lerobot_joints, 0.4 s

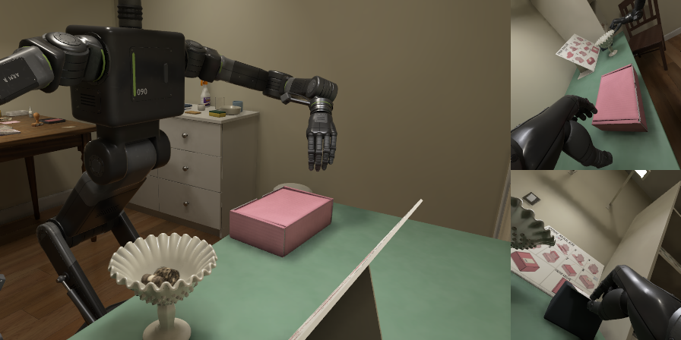R joints 63 69 -132 52 98 73 23, 476 -643 859, 88 0 -47, 47 -1 88, 0, tips 15 38 125, 17 53 126, 6 43 74, -10 40 66, -22 39 60. L joints 67 52 -68 97 95 -54 -30, 495 164 922, 5 -10 -99, -41 91 -11, 75, tips 15 -1 125, 21 -92 125, 4 -92 125, -12 -92 122, -28 -92 108. Torso joints 297. Base. Camera 884 -808 1209, -48 83 -29, 86 51 3
{"right_j1.pos": 63.2, "right_j2.pos": 69.4, "right_j3.pos": -131.8, "right_j4.pos": 51.6, "right_j5.pos": 98.0, "right_j6.pos": 73.1, "right_j7.pos": 23.2, "right_grip.pos": 0, "right_thumb_x.pos": 15.2, "right_thumb_y.pos": 37.8, "right_thumb_z.pos": 125.3, "right_index_x.pos": 16.6, "right_index_y.pos": 52.6, "right_index_z.pos": 125.9, "right_middle_x.pos": 6.4, "right_middle_y.pos": 43.2, "right_middle_z.pos": 74.3, "right_ring_x.pos": -9.9, "right_ring_y.pos": 40.2, "right_ring_z.pos": 66.4, "right_little_x.pos": -21.5, "right_little_y.pos": 38.9, "right_little_z.pos": 59.9, "left_j1.pos": 66.7, "left_j2.pos": 52.5, "left_j3.pos": -67.7, "left_j4.pos": 97.5, "left_j5.pos": 95.2, "left_j6.pos": -54.4, "left_j7.pos": -30.3, "left_grip.pos": 78, "left_thumb_x.pos": 14.9, "left_thumb_y.pos": -1.4, "left_thumb_z.pos": 124.8, "left_index_x.pos": 20.7, "left_index_y.pos": -91.6, "left_index_z.pos": 125.3, "left_middle_x.pos": 4.1, "left_middle_y.pos": -91.6, "left_middle_z.pos": 125.4, "left_ring_x.pos": -12.1, "left_ring_y.pos": -92.2, "left_ring_z.pos": 121.7, "left_little_x.pos": -27.9, "left_little_y.pos": -92.4, "left_little_z.pos": 107.5, "t1.pos": 297.0, "forward.pos": 0.0, "left.pos": 0.0, "turn_left.pos": 0.0}

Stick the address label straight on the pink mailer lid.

{"right_j1.pos": 63.0, "right_j2.pos": 69.3, "right_j3.pos": -131.8, "right_j4.pos": 51.3, "right_j5.pos": 98.1, "right_j6.pos": 73.2, "right_j7.pos": 23.4, "right_grip.pos": 0, "right_thumb_x.pos": 17.2, "right_thumb_y.pos": 56.3, "right_thumb_z.pos": 117.8, "right_index_x.pos": 19.6, "right_index_y.pos": 34.6, "right_index_z.pos": 118.9, "right_middle_x.pos": 6.4, "right_middle_y.pos": 43.3, "right_middle_z.pos": 69.6, "right_ring_x.pos": -9.9, "right_ring_y.pos": 40.2, "right_ring_z.pos": 61.3, "right_little_x.pos": -20.0, "right_little_y.pos": 39.5, "right_little_z.pos": 55.0, "left_j1.pos": 66.7, "left_j2.pos": 52.5, "left_j3.pos": -67.7, "left_j4.pos": 97.5, "left_j5.pos": 95.2, "left_j6.pos": -54.4, "left_j7.pos": -30.3, "left_grip.pos": 78, "left_thumb_x.pos": 14.8, "left_thumb_y.pos": -1.6, "left_thumb_z.pos": 124.8, "left_index_x.pos": 20.7, "left_index_y.pos": -92.1, "left_index_z.pos": 125.4, "left_middle_x.pos": 4.1, "left_middle_y.pos": -91.8, "left_middle_z.pos": 125.4, "left_ring_x.pos": -12.1, "left_ring_y.pos": -92.3, "left_ring_z.pos": 121.7, "left_little_x.pos": -27.8, "left_little_y.pos": -92.6, "left_little_z.pos": 107.5, "t1.pos": 296.9, "forward.pos": 0.1, "left.pos": -0.1, "turn_left.pos": 0.0}
